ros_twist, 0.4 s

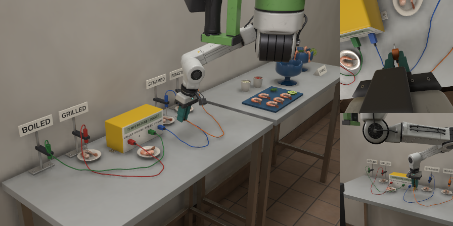R 743 -125 88, 25 -4 -97, -13 -99 0, 17. Base. Camera -81 1162 759, 52 -76 -39, -83 -57 -1

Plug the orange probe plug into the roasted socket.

twist: {linear: {x: 0.038, y: 0.234, z: 0.002}, angular: {x: -0.01, y: -0.01, z: 0.01}}
gripper: {position: 0.000}
cmd_vel: {linear: {x: 0.000, y: 0.000}, angular: {z: 0.000}}
